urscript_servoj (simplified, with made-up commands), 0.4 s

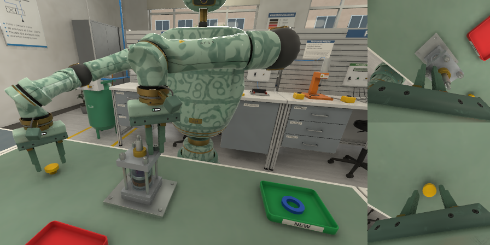R joints 67 54 -64 83 105 -106 -1, 531 -382 39, 0 -1 -100, 86 -51 0, 50. L joints 101 1 -96 71 125 -102 136, 519 -38 138, 0 0 -100, 57 -82 0, 16. Torso joints 287. Base. Camera 858 110 351, -91 -21 -37, -24 97 2
right: servoj([1.1780, 0.9448, -1.1125, 1.4538, 1.8407, -1.8533, -0.0104])
right: rq_move(138)
left: servoj([1.7650, 0.0215, -1.6811, 1.2446, 2.1882, -1.7832, 2.3743])
left: rq_move(219)
set_torso([0.287])
set_base([0.000, 0.000, 0.0000])

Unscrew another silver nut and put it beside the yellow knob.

right: servoj([1.3232, 1.0099, -1.1408, 1.6773, 2.0531, -2.0594, 0.1600])
right: rq_move(206)
left: servoj([1.7785, 0.0358, -1.6930, 1.3330, 2.1867, -1.7653, 2.4380])
left: rq_move(220)
set_base([0.000, 0.000, -0.0008])
